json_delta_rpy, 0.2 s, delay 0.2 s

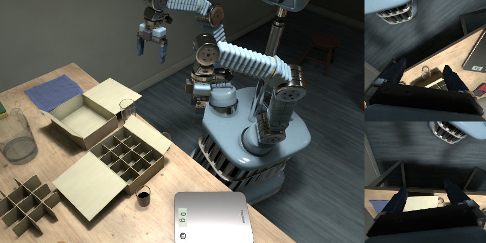R 459 -158 158, 14 8 -99, -56 83 -1, 94. L 438 199 149, 10 5 -99, 39 92 9, 94. Camera 805 812 813, -32 -63 -71, -90 43 3

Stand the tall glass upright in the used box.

{"right": {"position": {"x": 16.2, "y": 21.5, "z": 0.8}, "rotation": {"roll": -5.6, "pitch": -8.5, "yaw": 21.3}, "grip": 0.88}, "left": {"position": {"x": 8.1, "y": -1.8, "z": -2.9}, "rotation": {"roll": 6.3, "pitch": -1.2, "yaw": -16.8}, "grip": 0.82}}
